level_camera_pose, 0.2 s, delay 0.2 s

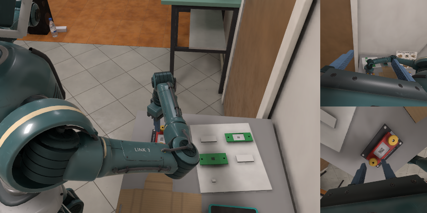R 8 798 716, 0 100 -1, -68 0 -74, 44. L -259 267 795, 94 23 -25, -26 5 -96, 110. Base. Camera 864, 0 70 71, 100 0 0
R502699429500600499432500426044 L435567449594523475474505404110 B500500500

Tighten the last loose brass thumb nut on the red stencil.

R502700429500600500512500401044
